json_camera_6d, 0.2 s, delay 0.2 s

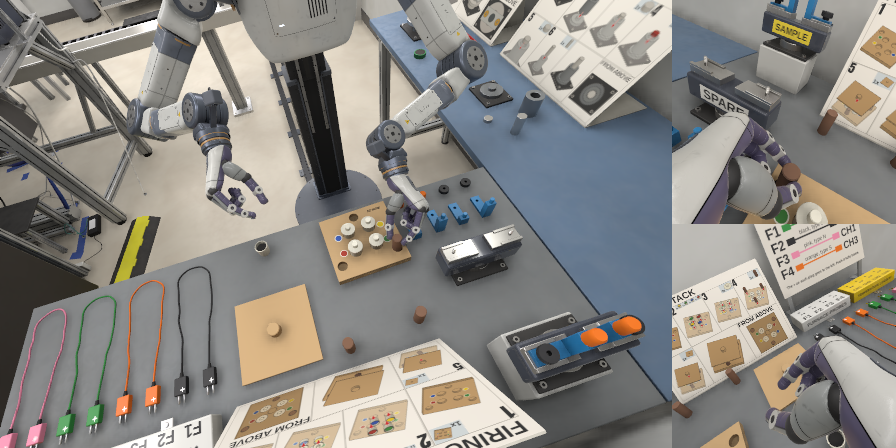R -161 -36 608, 78 60 20, -48 77 -41, 12, tips 15 28 125, 15 66 126, 7 43 74, -10 41 66, -21 39 60. L 140 29 682, -28 93 22, -86 -35 36, 8, tips 15 -30 124, 15 -63 125, 7 -44 67, -10 -42 59, -22 -41 54. Base. Camera 665, -13 -53 -84
{"right": {"position": [-0.161, -0.036, 0.608], "rotation": [0.405, -0.224, -0.887, -0.482, 0.772, -0.415], "gripper": 0.012, "thumb": [0.015, 0.028, 0.125], "index": [0.015, 0.066, 0.126], "middle": [0.007, 0.043, 0.074], "ring": [-0.010, 0.041, 0.066], "little": [-0.021, 0.039, 0.060]}, "left": {"position": [0.140, 0.029, 0.682], "rotation": [-0.415, 0.090, -0.906, -0.864, -0.350, 0.361], "gripper": 0.008, "thumb": [0.015, -0.030, 0.124], "index": [0.015, -0.063, 0.125], "middle": [0.007, -0.044, 0.067], "ring": [-0.010, -0.042, 0.059], "little": [-0.022, -0.041, 0.054]}, "base": [0.000, 0.000, 0.000]}

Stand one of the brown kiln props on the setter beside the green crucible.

{"right": {"position": [-0.161, -0.036, 0.608], "rotation": [0.405, -0.223, -0.887, -0.482, 0.772, -0.415], "gripper": 0.012, "thumb": [0.015, 0.028, 0.125], "index": [0.015, 0.066, 0.126], "middle": [0.007, 0.043, 0.074], "ring": [-0.010, 0.041, 0.066], "little": [-0.021, 0.039, 0.060]}, "left": {"position": [0.141, 0.029, 0.682], "rotation": [-0.404, 0.094, -0.910, -0.873, -0.335, 0.353], "gripper": 0.016, "thumb": [0.015, -0.023, 0.124], "index": [0.015, -0.069, 0.126], "middle": [0.007, -0.044, 0.068], "ring": [-0.010, -0.042, 0.060], "little": [-0.021, -0.041, 0.054]}, "base": [0.000, 0.000, 0.000]}
